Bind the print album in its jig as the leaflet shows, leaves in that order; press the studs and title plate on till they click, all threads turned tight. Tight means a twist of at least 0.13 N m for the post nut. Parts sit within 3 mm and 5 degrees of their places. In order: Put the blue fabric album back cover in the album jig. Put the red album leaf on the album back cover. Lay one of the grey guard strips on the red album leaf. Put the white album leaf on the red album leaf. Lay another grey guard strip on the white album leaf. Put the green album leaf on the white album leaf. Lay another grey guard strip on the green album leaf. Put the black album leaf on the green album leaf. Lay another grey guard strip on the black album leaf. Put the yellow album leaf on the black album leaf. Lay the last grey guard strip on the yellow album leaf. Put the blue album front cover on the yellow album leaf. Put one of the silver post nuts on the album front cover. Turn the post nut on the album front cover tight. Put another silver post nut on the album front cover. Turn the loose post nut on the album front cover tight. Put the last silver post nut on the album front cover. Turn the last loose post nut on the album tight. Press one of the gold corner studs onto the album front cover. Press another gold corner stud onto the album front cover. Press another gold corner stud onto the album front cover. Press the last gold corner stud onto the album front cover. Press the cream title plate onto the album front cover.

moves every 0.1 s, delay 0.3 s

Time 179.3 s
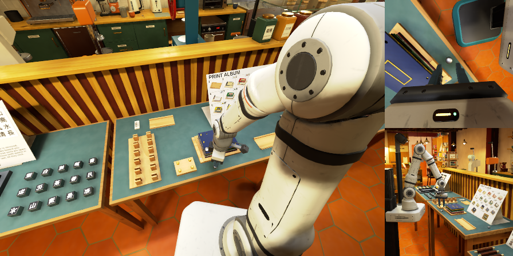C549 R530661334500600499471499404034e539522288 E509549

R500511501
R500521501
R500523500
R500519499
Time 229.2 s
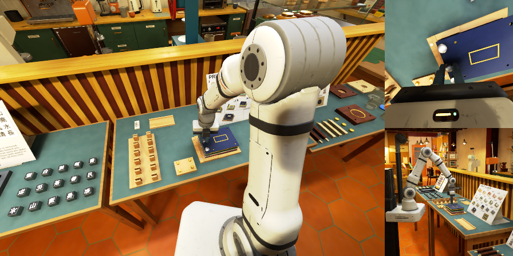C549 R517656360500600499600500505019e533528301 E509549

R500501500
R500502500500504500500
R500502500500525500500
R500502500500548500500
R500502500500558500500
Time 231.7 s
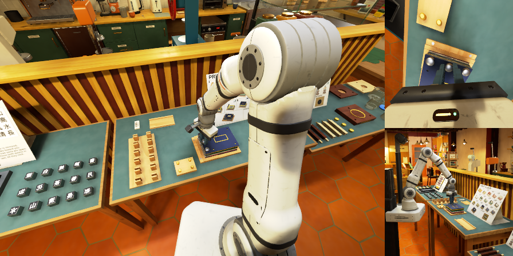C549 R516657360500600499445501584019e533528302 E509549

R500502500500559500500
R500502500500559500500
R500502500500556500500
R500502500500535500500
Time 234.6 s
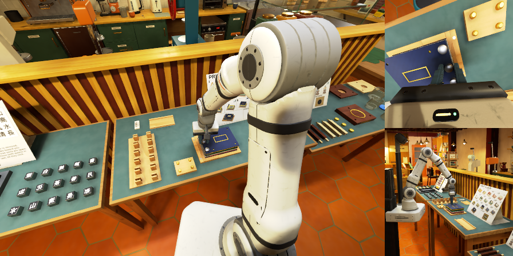C549 R516657360500600499402500481026e532528302 E509549

R500500500500441500500
R500500500500441500500
R500500500500441499500
R500500500500441499500
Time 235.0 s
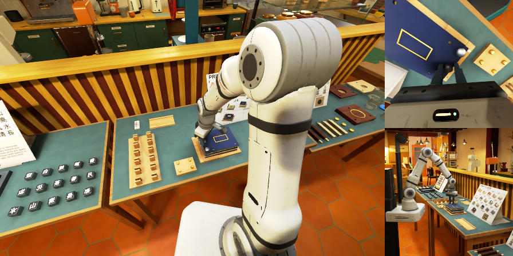C549 R517657360500600499453499412026e533528302 E509549

R500500500500441500500
R500500500500441500500
R500500500500441500500
R500499500500441500500
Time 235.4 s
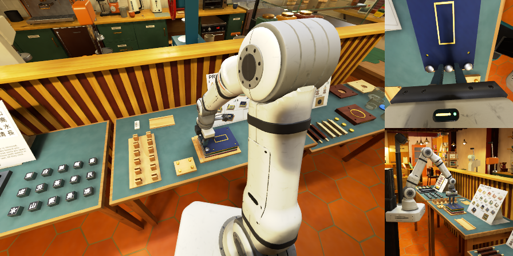C549 R517657360501600499540499408026e532528302 E509549

R500499500500445500474
R500500500500466500500
R500500500500488500500
hold
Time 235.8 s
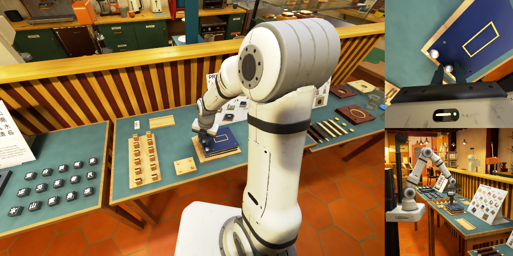C549 R517657360501600499596499474026e532528302 E509549

R500500500500504500500
R500500500500525500500
R500500500500547500500
R500500500500557500500
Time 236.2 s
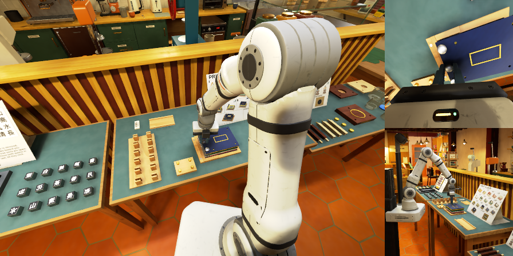C549 R517657360501600499600499504020e532528302 E509549

R500500500500559500500
R500500500500559500500
R500500500500559500500
R500500500500559500500
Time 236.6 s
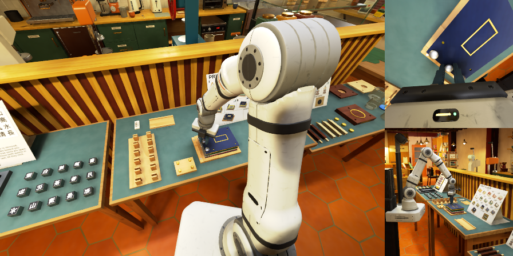C549 R517657360501600499585499448020e532528302 E509549

R500500500500559500500
R500500500500560500500
R500500500500560500500
R500500499500559500500
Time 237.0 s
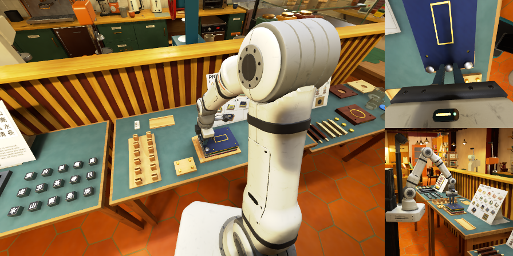C549 R517657360500600499513499401020e532528302 E509549

R500500499500559500500
R500500499500559500500
R500500499500559500500
R500500499500559500500
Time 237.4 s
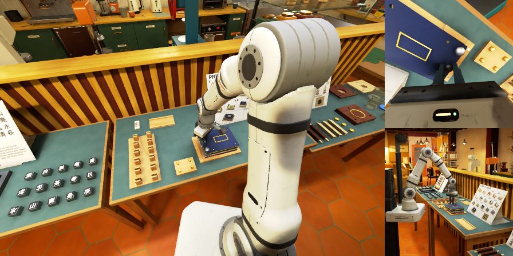C549 R517657360500600499430499428020e532528302 E509549

R500500500500559499500
R500500500500559499500
R500500500500559500500
R500500500500559500500
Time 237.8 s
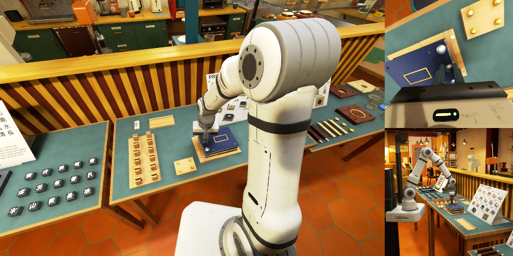C549 R517657360500600499400500509020e533528302 E509549

R500500500500559500500
R500500500500560500500
R500500500500560500500
R500500500500559500500
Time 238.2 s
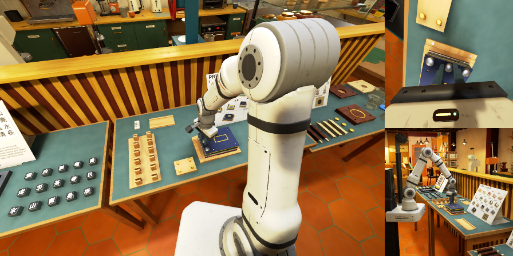C549 R517657360500600499445501584020e532528302 E509549

R500500500500559499500
R500500500500559499500
R500500500501555500500
R500500500501534500500
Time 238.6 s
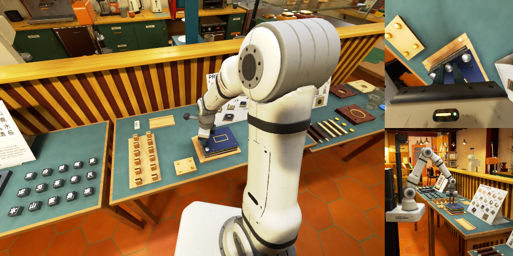C549 R517657360500600499521501598020e533528302 E509549

R500500500500512500500
hold
hold
R500500500500500500510
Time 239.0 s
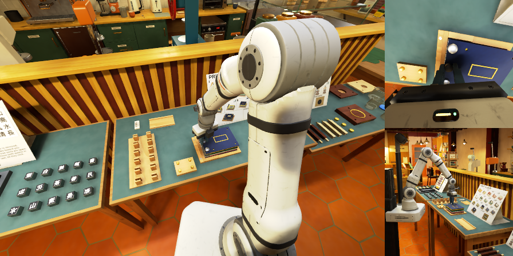C549 R517658360500600499587500549020e532528302 E509549

R500500500500500500506
hold
hold
R500500500500487500500
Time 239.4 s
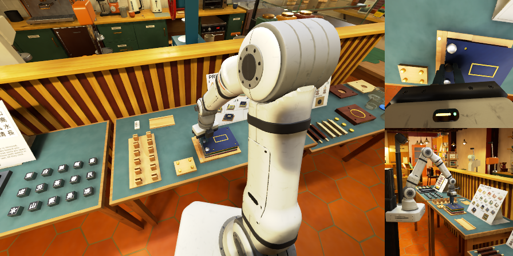C549 R517658360500600499588500548023e532528302 E509549

R500500500500463500500
R500500500500446500500
R500500500500441500500
R500499500500441500500
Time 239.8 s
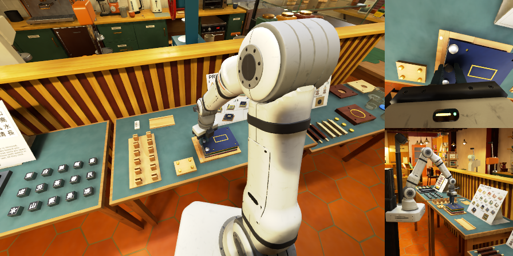C549 R517658360500600499580500561026e532528302 E509549

R500499499500441500500
R500500499500441500500
R500500500500441500500
R500500500500441500500
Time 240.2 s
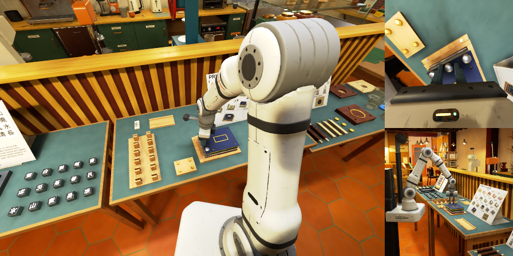C549 R517657360500600499504501600026e532528302 E509549

R500500500500441500500
R500500500500441500500
R500499500499441500500
R500499500499441500500
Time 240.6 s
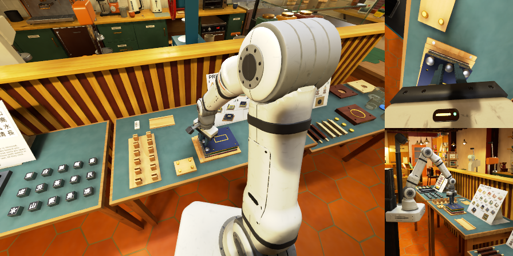C549 R517658360500600500424500565026e532528302 E509549

R500500500500441500500
R500500500500441500500
R500500500500441500500
R500500500500440500500
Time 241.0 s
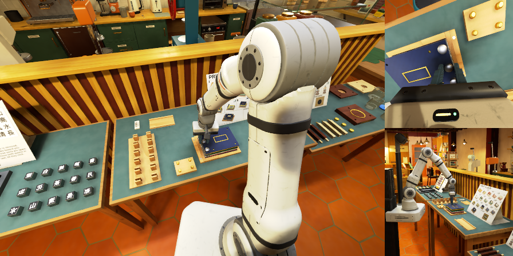C549 R516657360500600499402500482026e533528302 E509549

R500500500500440500500
R500499500500441500500
R500499500500441500500
R500500500500441500500
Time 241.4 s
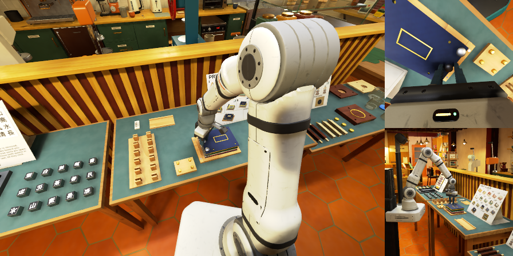C549 R516658360500600499454499411026e532528302 E509549

R500500500500441500500
R500500500500441500500
R500500500500441500500
R500500499500441500500
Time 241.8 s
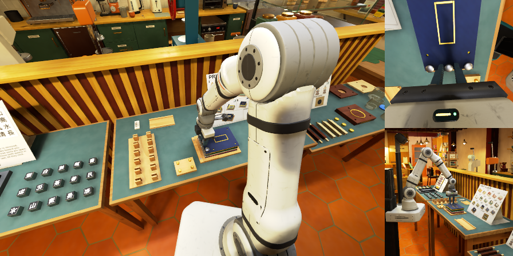C549 R516657360501600499540499408026e532528302 E509549

R500500500500441500500
R501499500500454500474
R501499500500478500500
R500500500
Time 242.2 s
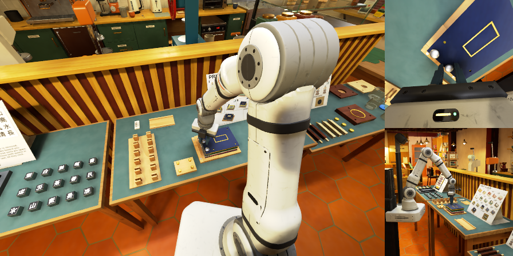C549 R516658360501600499597499474026e532528302 E509549

hold
hold
hold
R500500500500513500500
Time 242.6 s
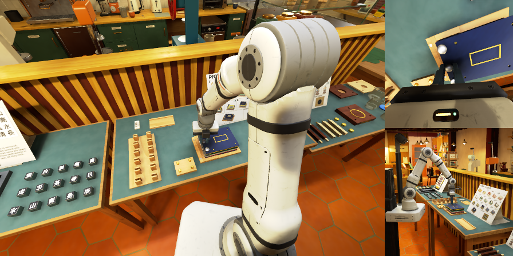C549 R517657360501600499600499504019e532528302 E509549

R500500500500537500500
R500500500500554500500
R500500500500559500500
R500500500500559500500
R500500500501559500500
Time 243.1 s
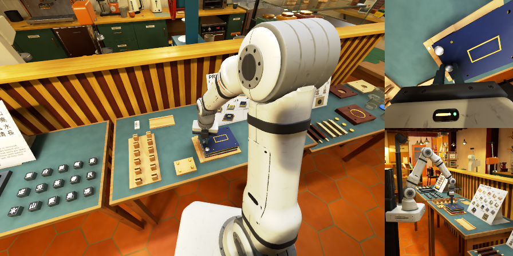C549 R517657360501600499598499479019e532528302 E509549

R500500500501559500500
R500500499500559500500
R500500499500559500500
R500500499500559500500
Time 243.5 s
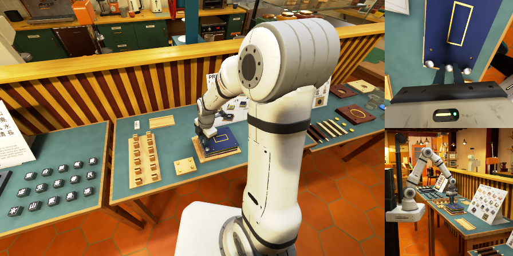C549 R517657360501600499545499410019e532528302 E509549

R500500499500559500500
R500500499500559500500
R500500499500560500500
R500500499500560500500
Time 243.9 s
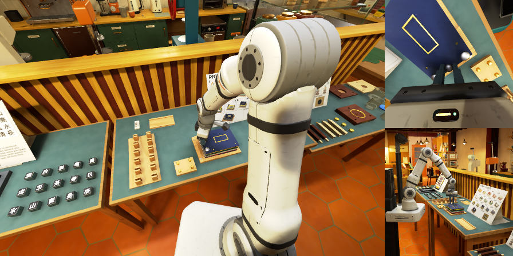C549 R517657360500600499458499409019e532528302 E509549

R500500499500559500500
R500500499500559500500
R500500500500559500500
R500500500500559500500
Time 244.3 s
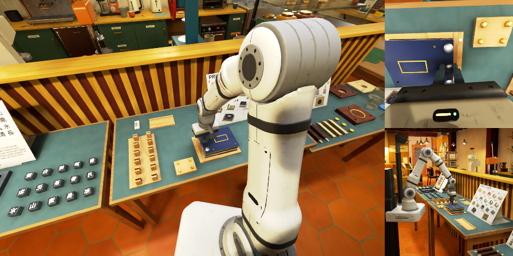C549 R517657360500600499403500477019e532528302 E509549

R500500500500559500500
R500500500500559500500
R500500500500559500500
R500500500500559500500
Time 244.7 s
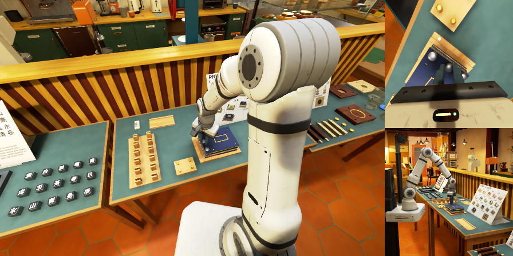C549 R517657360500600499421501561019e532528302 E509549

R500500500500559500500
R500500500500560500500
R500500500500560500500
R500500500500559500500
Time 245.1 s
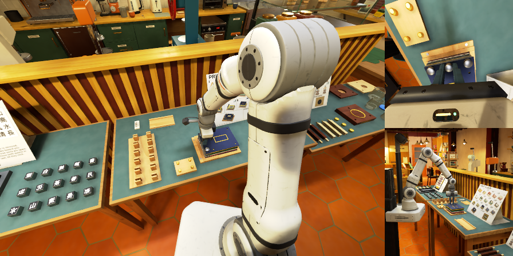C549 R517657360500600499498501600019e532528302 E509549

R500500500500545500500
R500500500500522500500
hold
hold
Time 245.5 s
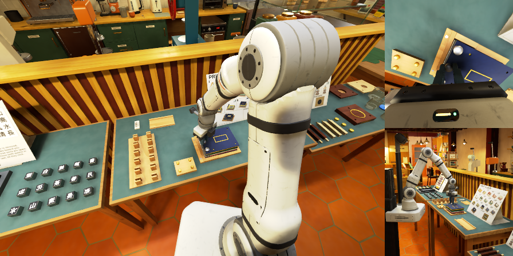C549 R517658360500600499577501564019e533528302 E509549

R500500500500500500510
R500500500500500500507
hold
hold
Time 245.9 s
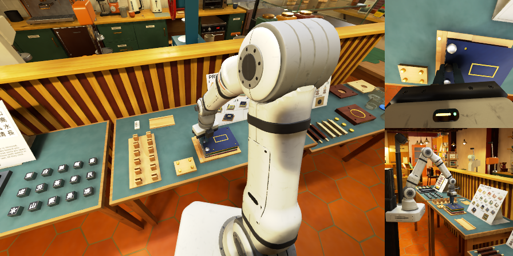C549 R517658360500600499588500548019e533528302 E509549

R500500500500496500500
R500500500500475500500
R500500500500453500500
R500500500500443500500
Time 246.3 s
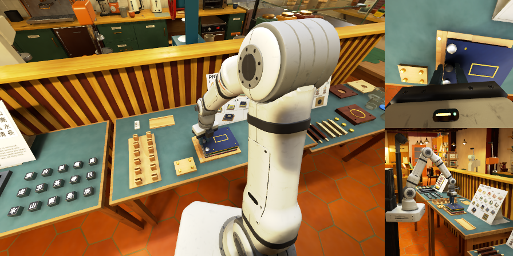C549 R517658360500600499588500548029e533528302 E509549

R500499499500441500500
R500499499500441500500
R500500500500441500500
R500500500500441500500
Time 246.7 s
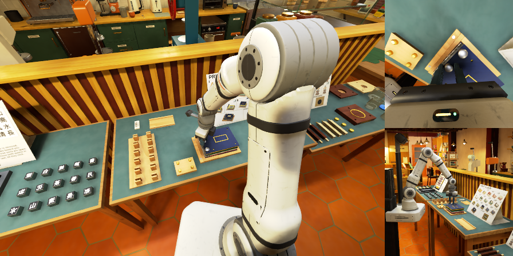C549 R517658360500600499536501593026e532528302 E509549

R500500500500441500500
R500499500500441500500
R500500500500441500500
R500500500499441500500
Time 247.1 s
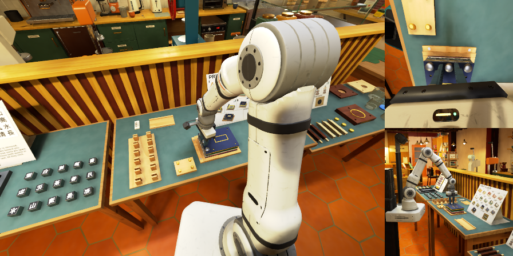C549 R517658360501600499450501587026e532528302 E509549

R500500500499441500500
R500499500500441500500
R500499500500440500500
R500500499500440500500
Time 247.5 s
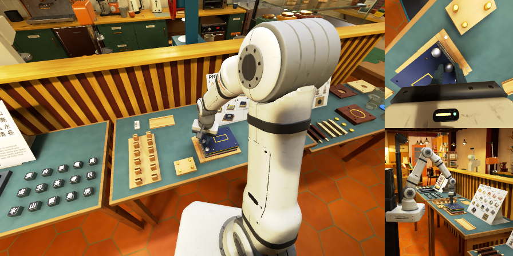C549 R517657360500600499401500515026e532528302 E509549

R500500500500441500500
R500500500500441500500
R500500500500441500500
R500500500500441500500
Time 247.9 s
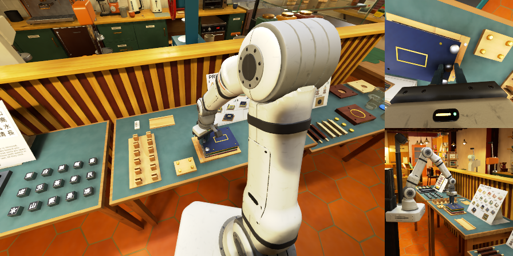C549 R517657360500600499427500432026e533528302 E509549

R500500500500441500500
R500499500500441500500
R500499500500441500500
R500500500500441500500
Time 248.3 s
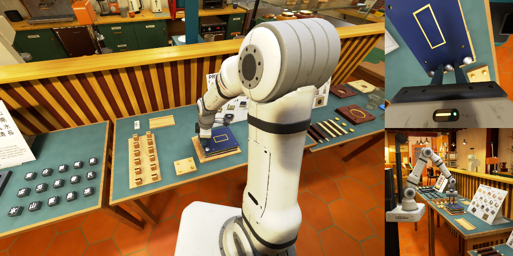C549 R517657360500600499507499400026e532528302 E509549

R500500500500441500500
R500500500500441500500
R500500500500445500474
R500500500500466500500
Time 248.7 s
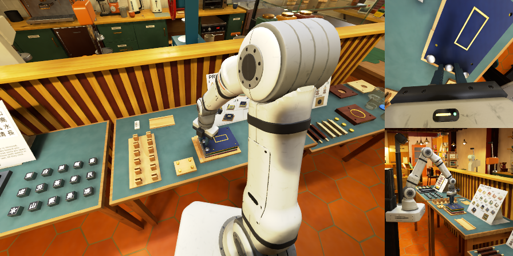C549 R517657360500600499582499443026e532528302 E509549

R500500500500488500500
hold
hold
hold
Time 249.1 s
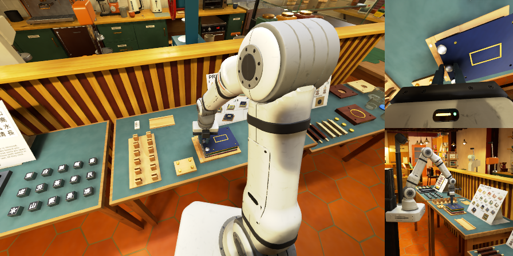C549 R517657360501600499600499504020e532528302 E509549

R500500500500504500500
R500500500500525500500
R500500500500547500500
R500500500500557500500
R500500500500559500500
